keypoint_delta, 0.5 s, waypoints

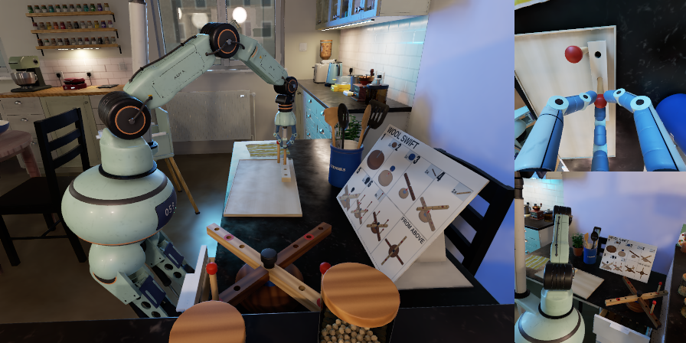R 111 407 1216, 0 100 0, 80 0 -60, 13, tips 0 -14 146, 13 7 146, -13 7 146. Base. Camera 527, -1 40 92, 100 3 0

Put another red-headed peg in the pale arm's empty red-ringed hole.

R488435466511500492491500507t500519489i477486483m524487483
